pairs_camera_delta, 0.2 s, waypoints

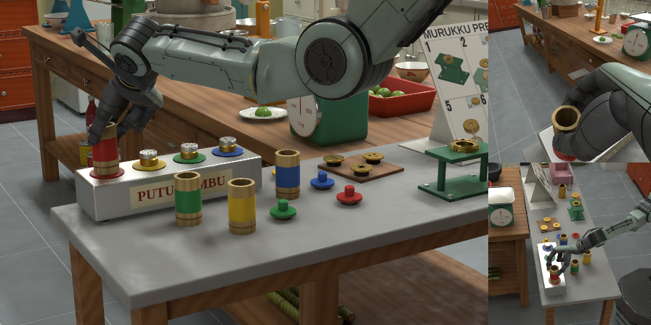R -242 -52 1418, -51 73 45, 36 -29 88, 36, tips 22 28 148, 31 82 150, 8 83 149, -14 52 67. Camera 520, -2 -95 -30

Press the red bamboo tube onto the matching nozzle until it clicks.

position x=+0 y=+14 z=+5 rotation rx=-0.4 ry=+0.2 rz=-0.4 grip=-15 thumb thumb_x=+3 thumb_y=+41 thumb_z=-14 index index_x=-3 index_y=-21 index_z=-6 middle middle_x=-1 middle_y=-20 middle_z=-7 ring ring_x=+0 ring_y=+0 ring_z=+0
